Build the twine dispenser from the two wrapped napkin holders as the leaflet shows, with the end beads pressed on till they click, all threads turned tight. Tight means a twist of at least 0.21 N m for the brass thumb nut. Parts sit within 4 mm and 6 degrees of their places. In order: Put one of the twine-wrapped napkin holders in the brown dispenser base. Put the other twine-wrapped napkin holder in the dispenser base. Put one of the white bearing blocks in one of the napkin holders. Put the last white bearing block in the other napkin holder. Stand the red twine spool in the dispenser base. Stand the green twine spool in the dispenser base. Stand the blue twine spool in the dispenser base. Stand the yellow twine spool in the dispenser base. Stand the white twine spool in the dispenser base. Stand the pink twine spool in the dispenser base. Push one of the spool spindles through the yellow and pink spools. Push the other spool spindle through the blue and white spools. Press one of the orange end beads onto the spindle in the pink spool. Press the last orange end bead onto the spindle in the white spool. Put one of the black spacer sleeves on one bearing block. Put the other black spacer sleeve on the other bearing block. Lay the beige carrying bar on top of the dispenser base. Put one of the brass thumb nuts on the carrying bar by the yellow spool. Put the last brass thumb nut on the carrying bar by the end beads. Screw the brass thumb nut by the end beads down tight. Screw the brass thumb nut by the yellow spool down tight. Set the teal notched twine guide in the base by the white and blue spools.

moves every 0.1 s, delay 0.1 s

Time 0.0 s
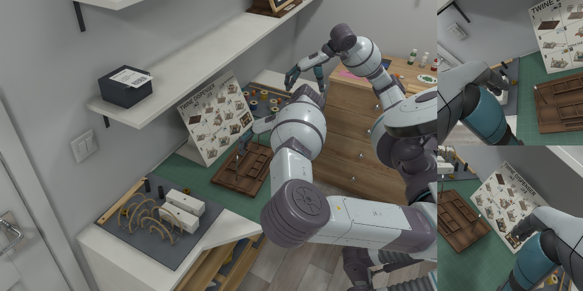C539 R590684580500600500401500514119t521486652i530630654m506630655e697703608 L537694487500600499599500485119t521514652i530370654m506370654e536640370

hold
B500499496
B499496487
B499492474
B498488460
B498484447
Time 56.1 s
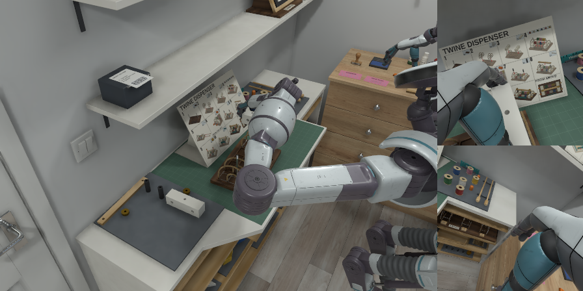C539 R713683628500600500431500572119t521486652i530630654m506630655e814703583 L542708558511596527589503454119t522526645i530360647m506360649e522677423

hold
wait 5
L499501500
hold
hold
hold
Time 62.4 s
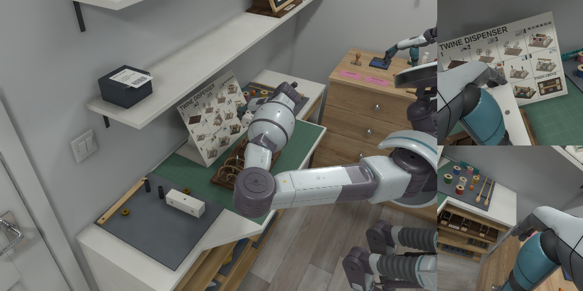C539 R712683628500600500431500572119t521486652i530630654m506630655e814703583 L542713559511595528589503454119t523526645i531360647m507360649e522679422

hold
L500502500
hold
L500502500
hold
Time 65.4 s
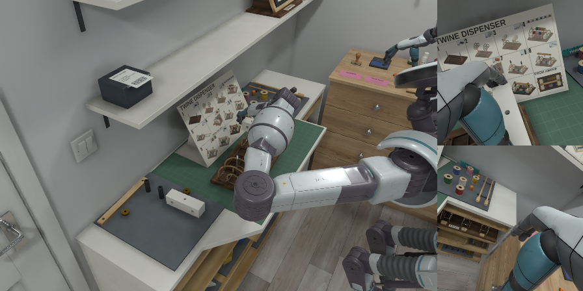C539 R712683628500600500431500572119t521486652i530630654m506630655e814703583 L542718559511595528589503454119t523526645i531360647m507360649e522682422

L500502500
hold
L500502500
hold
L500502500
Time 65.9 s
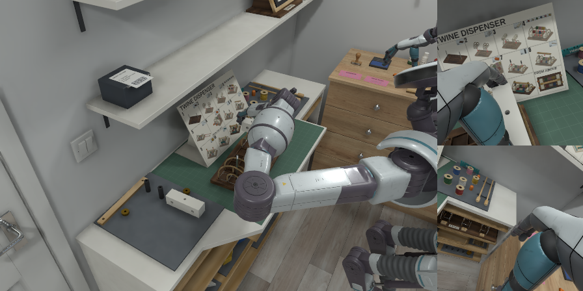C539 R712683628500600500431500572119t521486652i530630654m506630655e814703583 L542719559511595528589503454119t523526645i531360647m507360649e522682422

hold
L500502500
L500501500501500500500
L500502500
hold
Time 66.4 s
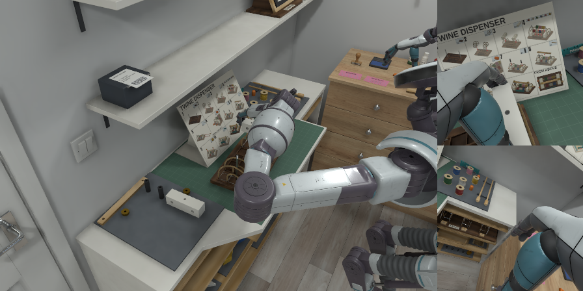C539 R712684628500600500431500572119t521486652i530630654m506630655e814703583 L542720559511595529589504454119t523526645i531360647m507360649e522683421

L500501500
L500501500
L500502500
L500502500
L500502500
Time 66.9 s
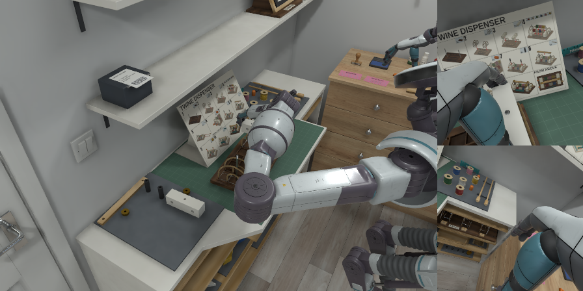C539 R712683628500600500431500572119t521486652i530630654m506630655e814703583 L542721559511595529589504454119t523526645i531360647m507360649e522683421

hold
L500501500
L500501500
L500502500
L500502500500500499500
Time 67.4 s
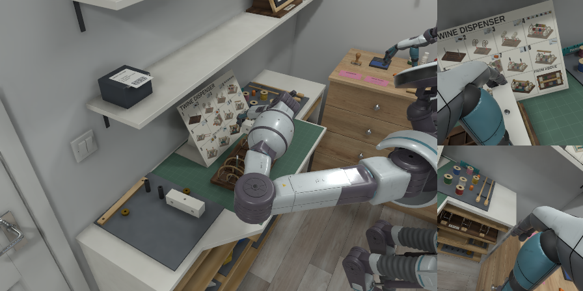C539 R712683628500600500431500572119t521486652i530630654m506630655e814703583 L542721559511595529589504454119t523526645i531360647m507360649e522684421

hold
hold
L500513500
L500526500499500501500
L500536500
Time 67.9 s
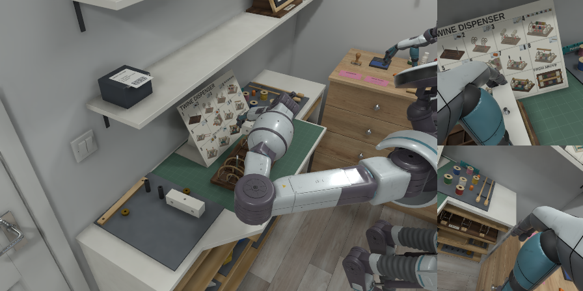C539 R713683628500600500431500572119t521486652i530630654m506630655e814703583 L542725559512595529589503454119t523526645i531360647m507360649e522685421

L500533500e501511500
L500528499e501508498
L500521499500499501500
L500515500
L500512500
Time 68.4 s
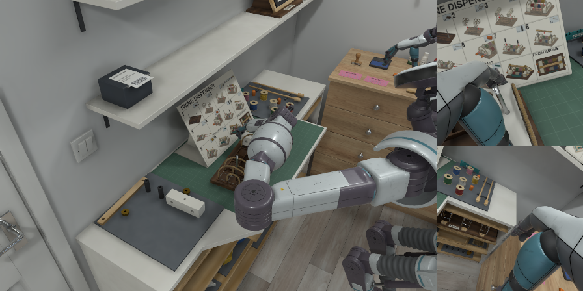C539 R712683628500600500431500572119t521486652i530630654m506630655e814703583 L542739558510595528589504455119t523526645i531360647m507360649e522690420

L500506500
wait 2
L500501500
hold
L500502500t498498502i500508503m500504501
Lt499500500i500500501m500500501
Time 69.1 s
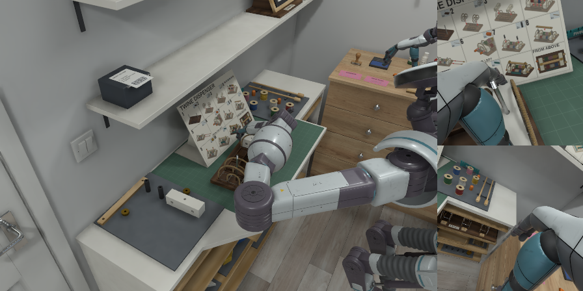C539 R712683628500600500431500572119t521486652i530630654m506630655e814703583 L542741558510595529589504455119t523526645i531360647m507360649e522692420

Lt499500500i500499500m500499500
Lt499499500i500500499m500499499
Lt501501499i500500499m500500498
Lt500502498i500500499m500499498
Lt500505496i500496496m500495495
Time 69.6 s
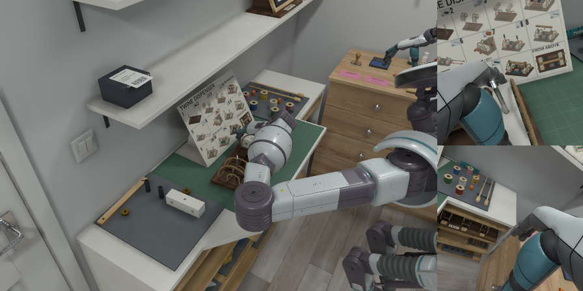C539 R712683628500600500431500572119t521486652i530630654m506630655e814703583 L542741558510595528589504455119t523527644i531357646m507358648e522692420

Lt497510494i499491492m500490491
Lt496510492m499492493
Lt498507493i500496497m499496497
Lt500499500
Lt501497504i500501501
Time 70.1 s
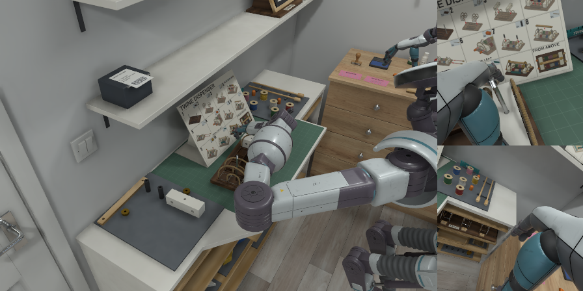C539 R712683628500600500431500572119t521486652i530630654m506630655e814703583 L542742558510595528589504455119t520539635i530349638m506349639e522692420

L500490500t501497504
L500473500
L497461496t501501499e500483496
L492462489500501500500t500498501i500502501m500501501e502481486
L483471478500501499500t500499500i500501501
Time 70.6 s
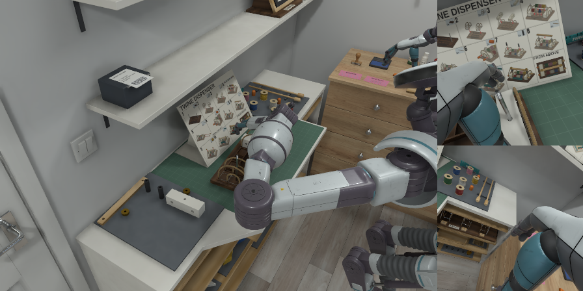C539 R712684628500600500431500572119t521486652i530630654m506630655e814703583 L542733558510595528589504455119t522536639i530350639m506349640e522689420

L474482465t500498501m499500500
L467488457500501498500t500495503i500503502m500502501
L465491454500502498500t500501500i500501501m500501501
L465492455501502498500t500501499m501500500e523493446
L465493456t500497502i500503502m500502501e524492450
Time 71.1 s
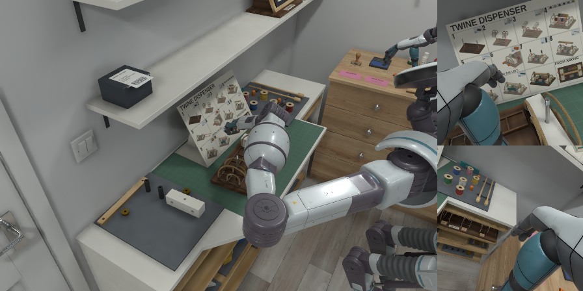C539 R712683628500600500431500572119t521486652i530630654m506630655e814703583 L529723541513595528588502453119t522533641i530352641m506350641e528684399

L464495457501501499500t499500500i499500500m500499500e525493454
L463497456500501499500t500498502i500502501m500501501
L461500456t500495502i500504501m500502501
L461502456t500501499i500498499m500500501
L460503457m500499500
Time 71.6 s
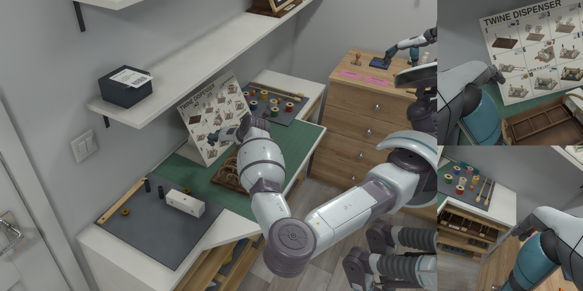C539 R712683628500600500431500572119t521486652i530630654m506630655e814703583 L511721520515595529587501451119t521531642i530355642m506351642e541681376

L460506458500500500500
L460508459
L461510460
L461512460500500499500
L461514461
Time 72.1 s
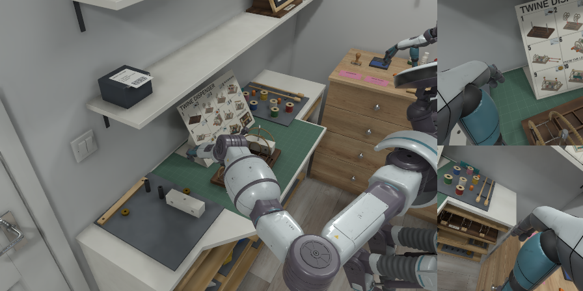C539 R712683628500600500431500572119t521486652i530630654m506630655e814703583 L491724499515595529587501451119t521533641i530351641m506350642e551680363

L461516462
L461517462500501500500
L460518462
L460518462
L469514470501500500500e500503499
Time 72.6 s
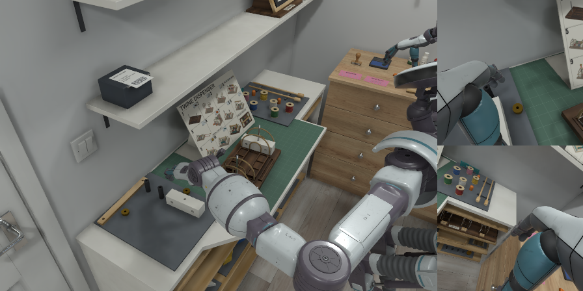C539 R712683628500600500431500572119t521486652i530630654m506630655e814703583 L471732480517594529586499450119t521533640i530351641m506350642e555679359

L484507484
hold
hold
hold
L502516505
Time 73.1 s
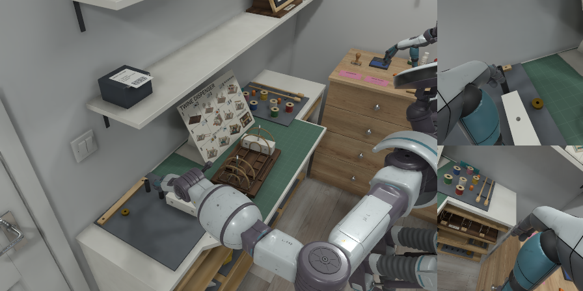C539 R712683628500600500431500572119t521486652i530630654m506630655e814703583 L463736472518594529586500449119t521533640i530351641m506350642e555680359

L505530509
L506534510499500499500
L504523508
L503512505
hold
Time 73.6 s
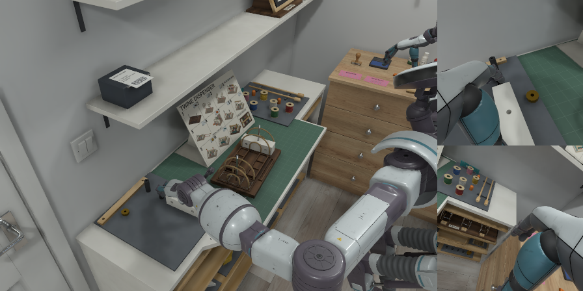C539 R712684628500600500431500572119t521486652i530630654m506630655e814703583 L465747475518594529586499450119t521533640i530351641m506350642e553681360

hold
Lt500498501i500502502m500502502
Lt500494503i500506504m500506504
Lt500491505i500509506m500509506
Lt500492505i500510507m500510507
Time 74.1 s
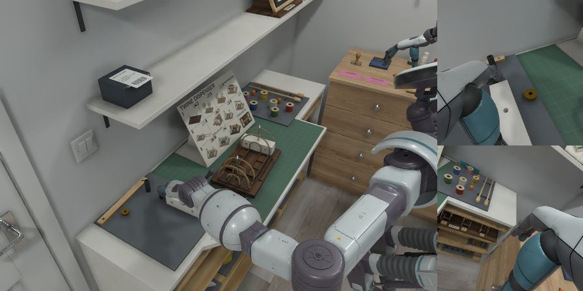C539 R712683628500600500431500572119t521486652i530630654m506630655e814703583 L465748475518594529586499450119t521531642i529354643m506353644e553681360

Lt500502499i500501500
L500501500500500500500t500499500i500504501m500500499
Lt500492503i500506501m500500497
Lt500486506i500508503m500501498
Lm500503500
